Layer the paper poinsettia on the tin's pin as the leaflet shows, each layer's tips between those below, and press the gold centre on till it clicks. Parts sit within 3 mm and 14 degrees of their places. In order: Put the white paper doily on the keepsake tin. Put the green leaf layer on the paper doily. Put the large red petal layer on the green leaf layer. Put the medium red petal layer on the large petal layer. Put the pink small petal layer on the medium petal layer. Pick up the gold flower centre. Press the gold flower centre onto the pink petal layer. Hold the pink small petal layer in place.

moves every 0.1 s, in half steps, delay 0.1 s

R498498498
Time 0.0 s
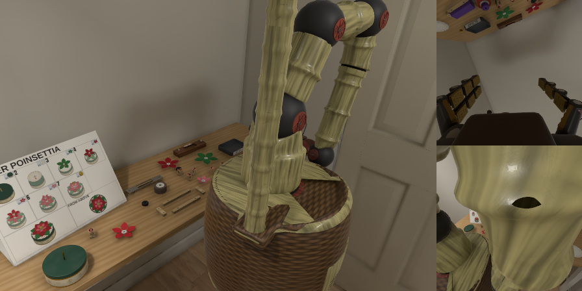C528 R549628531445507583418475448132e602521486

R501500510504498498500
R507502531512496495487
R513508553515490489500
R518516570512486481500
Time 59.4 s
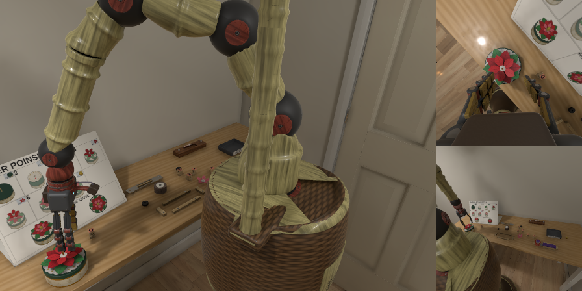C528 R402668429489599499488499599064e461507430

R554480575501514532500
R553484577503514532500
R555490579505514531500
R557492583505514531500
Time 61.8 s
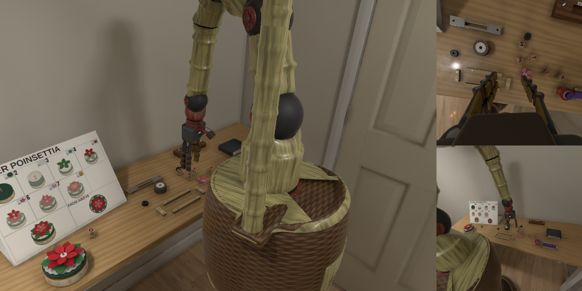C528 R483670535496600506556497583058e505504496

R548542550487512491500
R533544535494510495500
R517540518500506498500
R505530507
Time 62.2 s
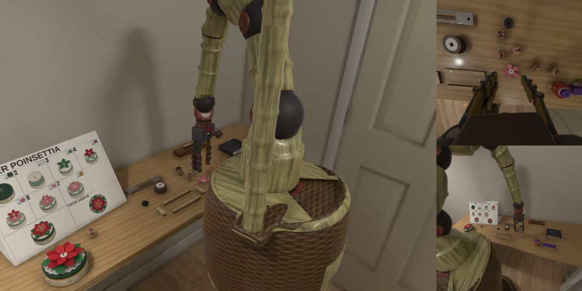C528 R491679543500600499561501579058e507512506

R502516500
hold
hold
hold
hold
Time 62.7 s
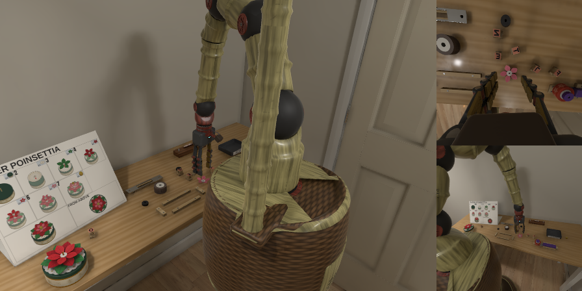C528 R492683544500600500561500579058e507516508

hold
R498496496
hold
R498496496
hold
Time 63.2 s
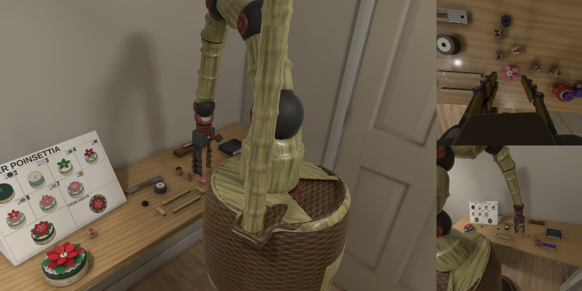C528 R491683544500600500561500579058e506516508

hold
hold
R502514496500502500500
R504528496500504500500
R502534496500504500500
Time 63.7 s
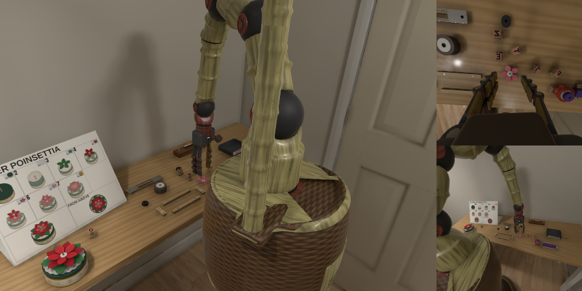C528 R491684543500600500562500579058e506517509

R500532498
R502530496500502500500
R502526496
R500520498
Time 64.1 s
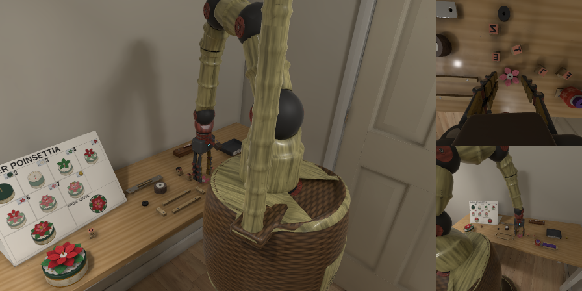C528 R492693543500600499564501577058e505525513

R500514496
R500504498
hold
R502496498502500500483
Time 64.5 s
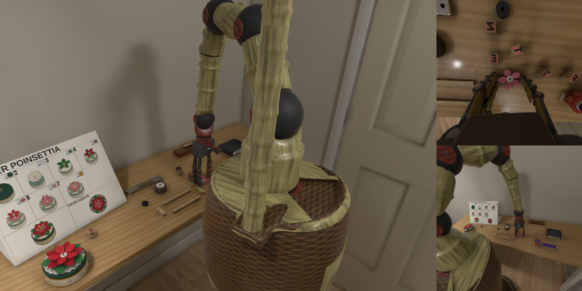C528 R492696543500600499564501577058e504527514

hold
hold
hold
hold
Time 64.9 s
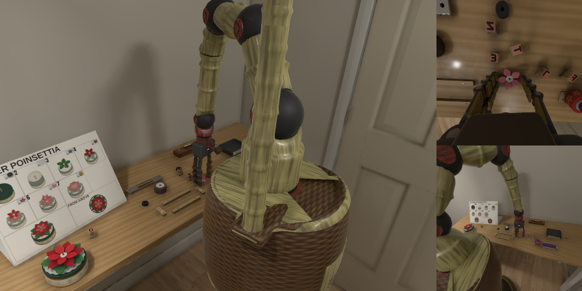C528 R492696543500600500564500577053e504527513

hold
hold
R500494496
R500486496500500500490
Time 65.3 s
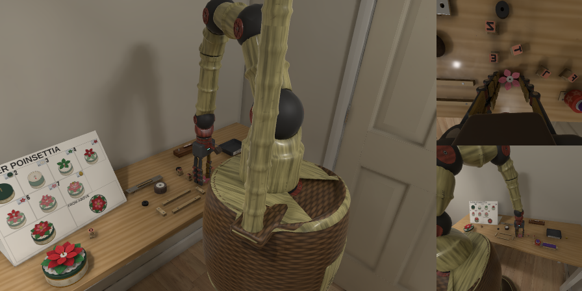C528 R492696543500600500564500577048e504527513

R500472498
R500456498
R500448496
R500448498
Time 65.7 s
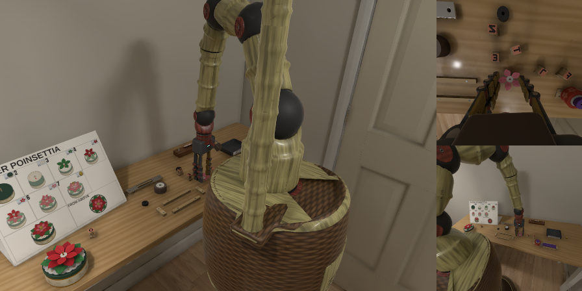C528 R492689543500600500564500577048e506520510

R500466498
hold
hold
hold
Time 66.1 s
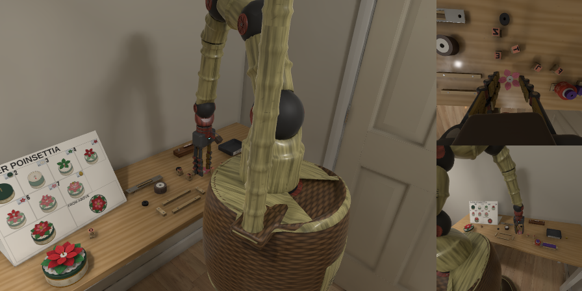C528 R492684543500600500564500577047e506517509

hold
hold
hold
hold
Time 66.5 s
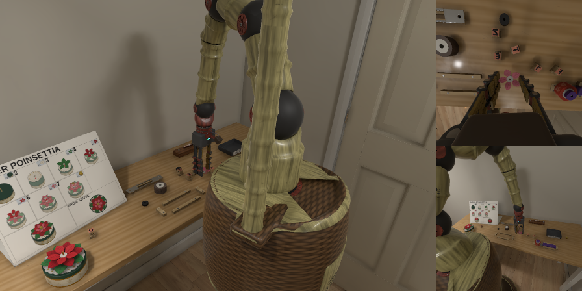C528 R492684543500600500564500577047e506517509

R493480487500498500500
R482464472500494500500
R464458451500486500500
R450464429500480500500
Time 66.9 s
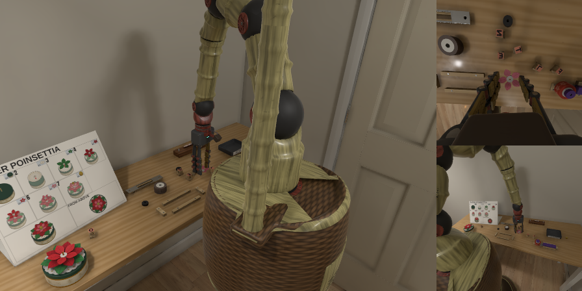C528 R490680541500600500562500578047e505513506

R441470416500478500500
R438476412498474502500
R436480412498470502500
R436482412498468502500
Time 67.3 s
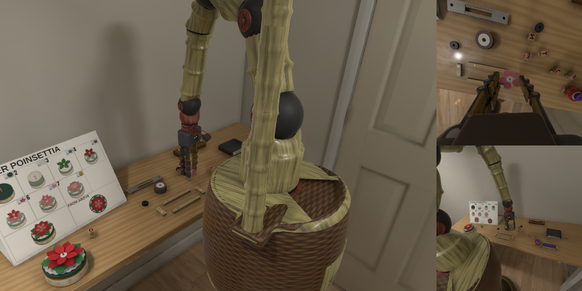C528 R477674524500600501548499588047e497506494

R436484410498466502500
R436484410498464500500
R434484412498462502500
R434486412498462502500
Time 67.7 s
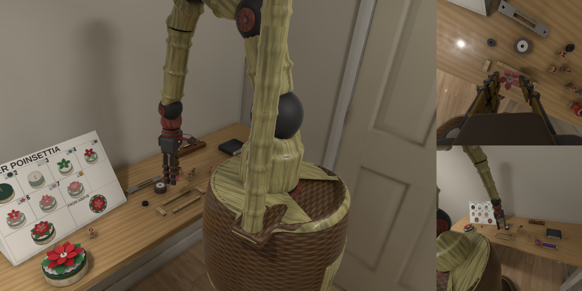C528 R462671506501600501524499597047e487503481

R436490412498462502500
R436494412498462502500
R436496412496462502500
R436496412496462500500
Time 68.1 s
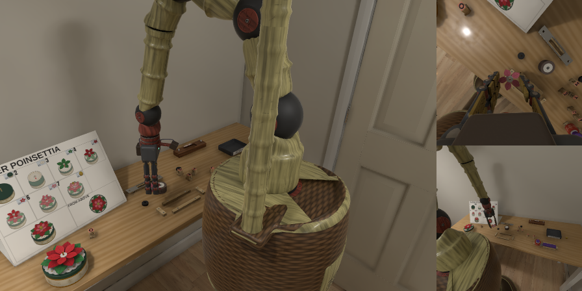C528 R445669484500600501492499600047e476501464

R436496412498462500500
R436496412498464502500
R438496410498466502500
R436496412498466502500
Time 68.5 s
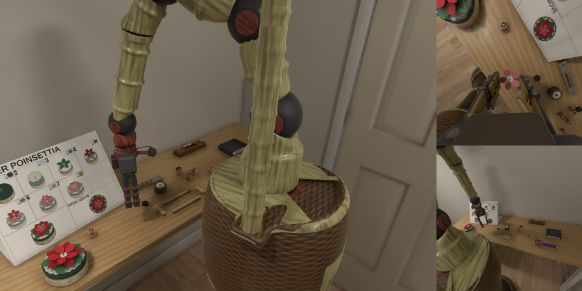C528 R432669467501600501468500595047e470502454

R436498412498466502500
R436498412496468502500
R436500412498472502500
R435500414498474502500
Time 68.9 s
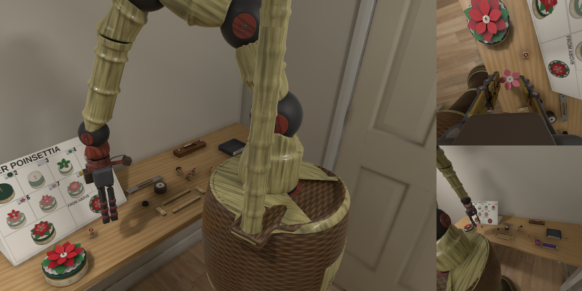C528 R417668448501600501445500584047e464505441

R439502414498476500500
R441504418498480502500
R446506429498484502500
R459508442498488502500
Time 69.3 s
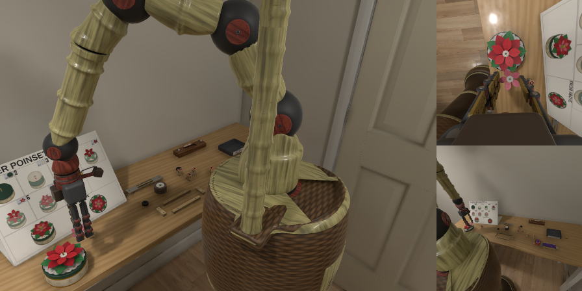C528 R403669430500600501431500573047e457510430

R472510459498492502500
R482512474
R491508487498498502500
hold
